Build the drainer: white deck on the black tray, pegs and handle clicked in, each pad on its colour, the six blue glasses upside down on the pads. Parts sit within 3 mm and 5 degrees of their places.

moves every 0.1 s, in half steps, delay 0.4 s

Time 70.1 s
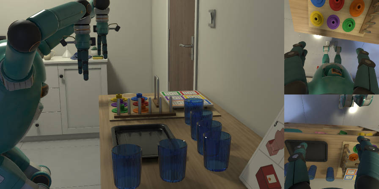C513 R450551570501600500477500597126t500425646i512574647m488574647e419512505 L459543654499600501522501403126t500575645i512426647m488426647e423500718

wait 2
R502500499500502500500
R503500498503506501500
R507500496504510500500
R510498494504514500500
R513498494507518500500e497510492
R515500493508522502500e499514491
R516500492508526502500e504520491
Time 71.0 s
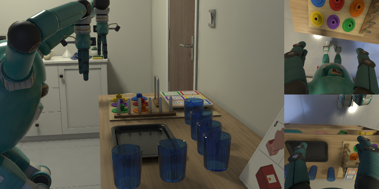C513 R451551570501600502481498598126t500425646i512574647m488574647e419514505 L459543654499600501522501403126t500575645i512426647m488426647e423500718

R521502492509528504500e506524491
R523502495512530504500e508526490
R524502497513530506500
R525504498511532507500
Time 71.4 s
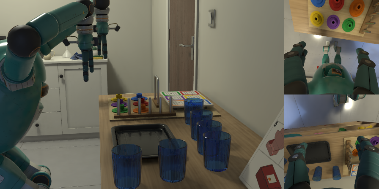C513 R454550568501600507497493600126t500425646i512574647m488574647e420517503 L459544654499600501522501403126t500575645i512426647m488426647e423500718

R526506500511534510500e521532496
R529506505511534510500e528534499
R531506511511534510500
R531508516509534514500e536530508
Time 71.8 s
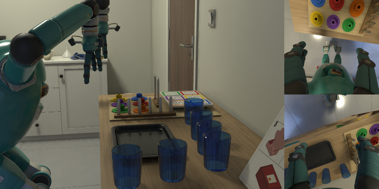C513 R459551568499599517520484597126t500425646i512574647m488574647e422523501 L459543654499600501522501403126t500575645i512426647m488426647e423500718

R530508521507532515500e538526512
R530508526504532514500e540518518
R531506530501532513500e543514523
R529504534500530514500e546510528
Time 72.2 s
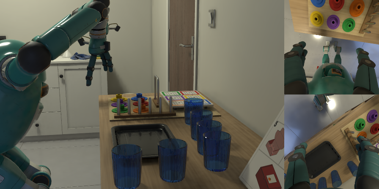C513 R465552570495597525545480587126t500425646i512574647m488574647e428530502 L459543654499600501522501403126t500575645i512426647m488426647e423500718

R528504537497528514500e543500530
R526502538496528512500e539492532
R523500540492528510500e539488535
R521498541489526509500e538484538
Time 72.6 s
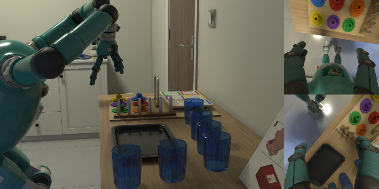C513 R471553575492596528564484575126t500425646i512574647m488574647e435533505 L459543654499600501522501403126t500575645i512426647m488426647e423500718

R518496540488526507500e534478540
R517492539486526504500e529474538
R517490534487526501500e526468541
R516488533486526500500e522468538
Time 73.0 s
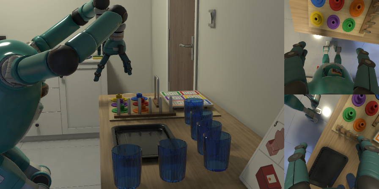C513 R477554585488596524580495559126t500425646i512574647m488574647e447531515 L459543654499600501522501403126t500575645i512426647m488426647e423500718

R513488528485524498500e515464535
R510488524486522497500e511464533
R511488521488522496500e508466531
R509486518488520496500e505468527
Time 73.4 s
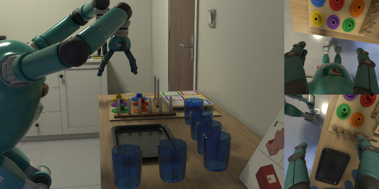C513 R480552592490598517589501545126t500425646i512574647m488574647e451526521 L459543654499600501522501403126t500575645i512426647m488426647e423500718

R509486514488518496500e504472526
R507488512490516495500e501474521
R505490508491514494500e499478517
R506490506494510494500e497482511
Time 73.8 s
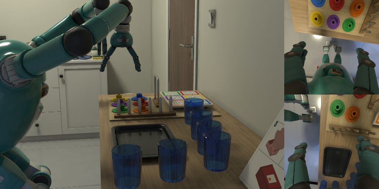C513 R483549597495600507596503527126t500425646i512574647m488574647e454517530 L459544654499600501522501403126t500575645i512426647m488426647e423500718

R504494502495508496500e498488508
R501496502
hold
hold
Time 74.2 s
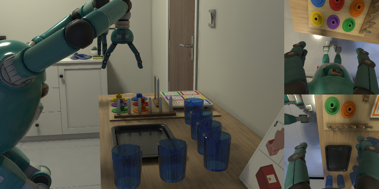C513 R484546599499600501599501516126t500425646i512574647m488574647e454512534 L459544654499600501522501403126t500575645i512426647m488426647e423500718

R500500500
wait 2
B506499497
B520498491
B536496483
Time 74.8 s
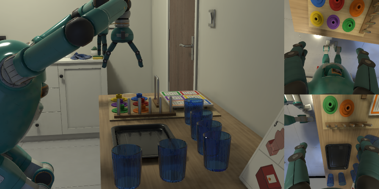C513 R485546599500600500599500514126t500425646i512574647m488574647e454511535 L459543654499600501522501403126t500575645i512426647m488426647e423500718

B547494477
B551493476
B546493478
R497498499 B534495483
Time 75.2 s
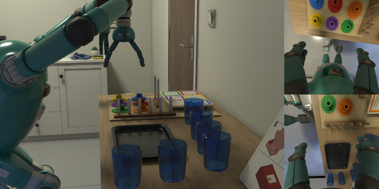C513 R490545596501600500599499512126t500425646i512574647m488574647e460511533 L466543652500600501520501402126t500575645i512426647m488426647e433500717

B517498491
hold
hold
hold
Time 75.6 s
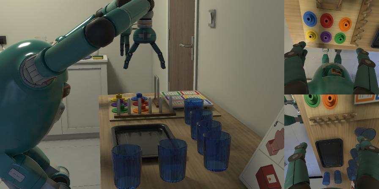C513 R510546589500600500600500505126t500425646i512574647m488574647e473511528 L490544646499600501514501401126t500575645i512426647m488426647e459500713

hold
hold
hold
hold
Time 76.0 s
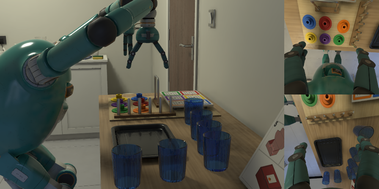C513 R509546589500600500600500505126t500425646i512574647m488574647e473511528 L489543646500600501513501401126t500575645i512426647m488426647e460500713

R509506506 L506502506500496500500
R522514512t500504500i500496500m500496500 L513506513498490501500t500496500i500504500m500504500
R541526524503502501500t500512500i500488500m500488500 L524512527497482499500t500488500i500512500m500512500
R557534535504504500500 L535516537496474500500t500488500i500512500m500512500
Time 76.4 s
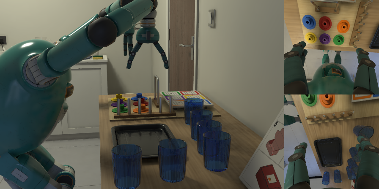C513 R510546589500600500600500505126t500425646i512574647m488574647e474511528 L489543646499600501513501401126t500575645i512426647m488426647e460500713

R572546542506504498500t500510499i500490499m500490499 L544522548496468500500t500490500i500511500m500511500
R580554549506504498500t500507499i500489499m500489499 L550526553496464500500t500493500i500511500m500511500
R581562550507504500500t500506500i500489500m500489500e538528556 L551528555494462502500t500495500i500511500m500511500
R580564549506504498500t500506500i500488500m500488500e537528562 L551530555494462502500t500495500i500511500m500511500
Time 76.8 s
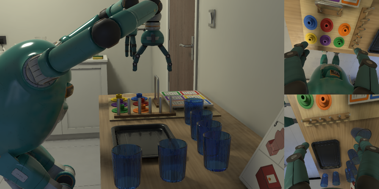C513 R518551593500600502600500504111t500435646i512563647m488563647e478514533 L494546651499600499526499403111t500565646i512437647m488437647e460503717

R579564547506504498500t500506500i500489500m500489500e534532566 L550532556494462502500t500494500i500511500m500511500
R579564547506504498500t500508500i500495500m500495500 L551534555494462502500t500492500i500504500m500504500
R575566545506504498500t500508500i500496500m500496500 L551536555494460502500t500491500i500504500m500504500
R568566540506502498500i500499500m500499500 L551536555495460503500t500491500
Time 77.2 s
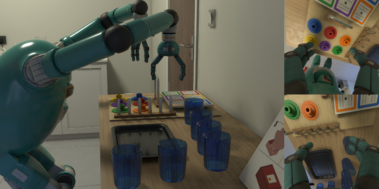C513 R535563604499600506600500501090t500443646i512551647m488551647e487519545 L505552663499600494551496414091t500557646i512449647m488449647e459507723

R555558531503502498500t500509500i500489499m500489499 L551538555495462503500t500492500i500510499m500510499e503520512
R539544525503502498500t500501500i500499500m500499500 L551540555495462503500t500501500i500501500m500502500e504518510
R523528514i500499500m500499500 L551540555495462503500t500499500i500499500m500499500
R510514505t500501500i500504501m500504501 L551544555493462504500t500500499
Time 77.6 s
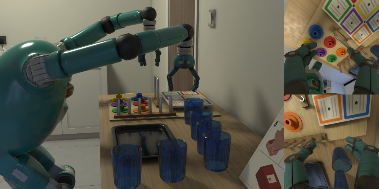C513 R549575613499599510600501499076t500451645i512544646m488544646e492526557 L515558673500600490571493430076t500549646i512455647m488455647e459511727

Rt500502500i500502500m500502500 L550546553493462504500
Rt500502500 L550546553494462506500
L550548553494464506500
L550550553496464505500
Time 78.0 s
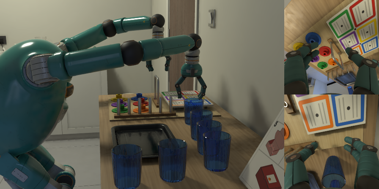C513 R557584617500599512600500498070t500454646i512541647m488541647e494533569 L527568687500599485590494457070t500545646i512458647m488458647e461518729

L544544548496468505500
L533536538496474505500
R500500500 L522524524498484501500
L513512513500490500500
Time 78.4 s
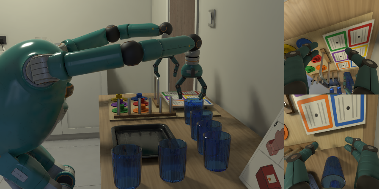C513 R557584617500599512600500498070t500456646i512543646m488543646e494533569 L538578698500598481599497483070t500544645i512457647m488457647e465525727

L506504506
hold
hold
hold
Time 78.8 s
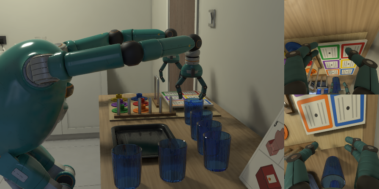C513 R557584617500599512600500498070t500456646i512543646m488543646e494533569 L543584704501598479600498497070t500544645i512457647m488457647e468530724

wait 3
R499504503 L500506500
R498510504 L498512501
R494520506 L496524500
R491526508 L496534500500502500500
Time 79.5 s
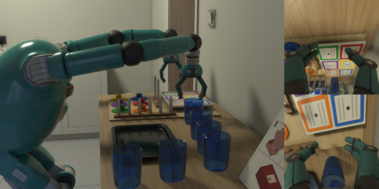C513 R557584617500599512600500498070t500456646i512543646m488543646e494533569 L544584704501598479600498498070t500544645i512457647m488457647e468530724

R491534508 L496542500
R493540507 L498546501
R496538505 L499542498
R498532504 L500532496
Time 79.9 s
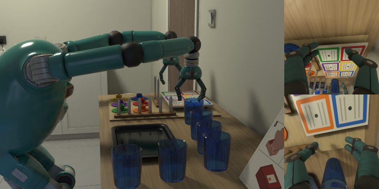C513 R556587618500599512600500498070t500456646i512543646m488543646e495534569 L543588704501598479600499497070t500544645i512457647m488457647e468531725

R498522508 L500520493
R499510513 L501510487
R498504515 L502504485
R498502515 L502500485
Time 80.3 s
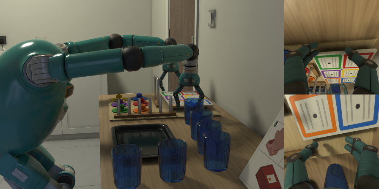C513 R555596620500599512600500498070t500456646i512543646m488543646e495539567 L542598704501598479600499497070t500544645i512457647m488457647e468536727

R498498515 L502498485
R498494515 L501494483
R498484515 L500484481t500499501
R497470514e499478510 L498470482
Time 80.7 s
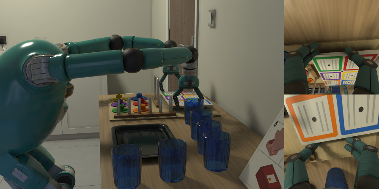C513 R554597622500599512600500498070t500456645i512543646m488543646e495540569 L543599702501598480600498498070t500544645i512457647m488457647e468536726

R497450514 L497450481
R496430512 L496432479
R494416509503500501500 L492416476496502500500
R493400507 L488400474m500501500
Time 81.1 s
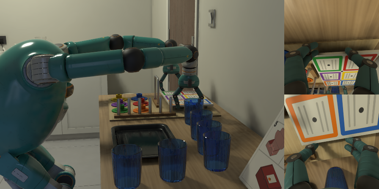C513 R554595622500599511600500498069t500456645i512543646m488543646e495538570 L543596702501598481600499498070t500544646i512457647m488457647e468535726

R492396505503498501500t500499500i500501501 L484396470497502499500
R487398501 L479400466497500499500
R479412492503496498500e486452490 L466412458497498499500e479446504
R472428482503494498500 L453428444497498499500t500500499e471452514
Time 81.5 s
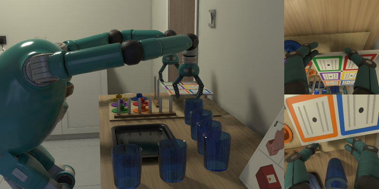C513 R554578621500599511600500499069t500456645i512543646m488543646e494530570 L542580701501598480600499500070t500544646i512457647m488456647e467527725

R463448471503490501500 L437448431497494499500e465462527
R456466464503488501500 L426466424497492499500e461466532
R451486460503488501500i500500499 L420484418497492499500
R450492458503488501500 L418492415494490499500
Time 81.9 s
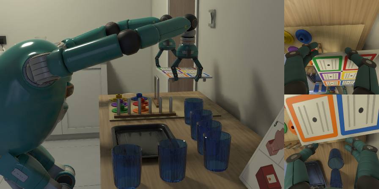C513 R550561616500599511600500503070t500456645i512543647m488543646e491521567 L535563695502598481600499504070t500544646i512457647m488457647e462517727

R450494458504488502500 L418494415494490499500m500502500
R449494461504488502500 L418494415497490499500
R449496461503486501500 L420494414497490499500
R449496461503486501500 L418494412496490498500
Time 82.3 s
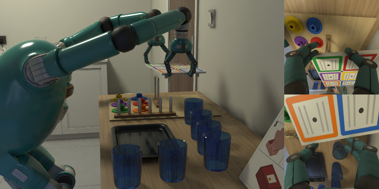C513 R541557604499599511599500513070t500456645i512543647m488543646e488519550 L519559682504598481599499513070t500544645i512457647m488456647e454511734

R448496462504488502500 L420494414494490499500t500501501e491470486
R449496464504488502500 L422496414494490499500e494468480
R450504465503488501500 L425504415496490498500e508482476
R451516467503488501500t500498500 L427514418497490499500e519494474
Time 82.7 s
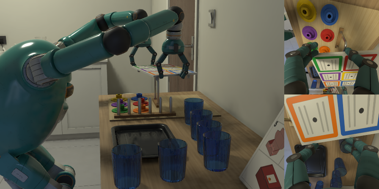C513 R532557592498599510597500523070t500456645i512543646m488543646e482519535 L501559667506598482597498523070t500544645i512457647m488457646e450507735

R455530474504488502500i500499500 L436530425494492499500
R459544481504490502500 L447544432494494499500
R468548490 L463546445494496499500
R476544499503496501500e482506478 L478540457
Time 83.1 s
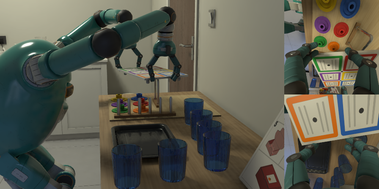C513 R522559581497599510595500532070t500456645i512543646m488543646e475521523 L485561653507598483595498532070t500544646i512457647m488457646e450503732

R484528508 L491526470496500498500
R488512515 L501510478
R491504515 L505500482t500500499
hold
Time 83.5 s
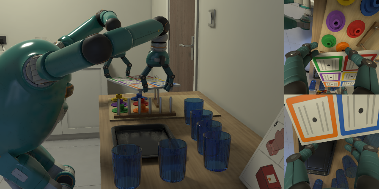C513 R517569575496599509593501538070t500456645i512543646m488543646e469524515 L475571644508598483593499538070t500544646i512457647m488457646e454503727

Ri500500501
hold
Rt500499501 Lt500500501m500502501
hold
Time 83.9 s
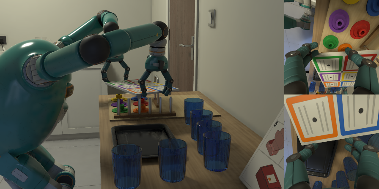C513 R517570574496599509592500538070t500456645i512543647m488543646e469524515 L474573644508598484592499538070t500544645i512457647m488457646e455503726

hold
B500499496
L507494484495504496500m500502500 B501495484
B501489468
Rt500499499i500499499 L509494480 B502484452
B503480440
B503478433
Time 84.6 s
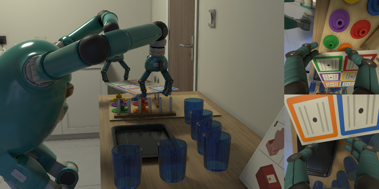C513 R516570571496600509593500537070t500456646i512543647m488543646e467524512 L474573642507598483593499537070t500544646i512457647m488457647e457503724

B503478431
Rt500499500 B503479434
B503481442
Lm500502499 B502485454
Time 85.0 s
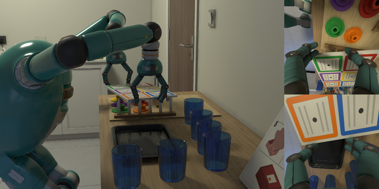C513 R507570541497599510598500521070t500456645i512543646m488543646e449524492 L478573618504598482598499520070t500544646i512457647m488457647e474504702

B501490470
B500496487
hold
Lt500499499
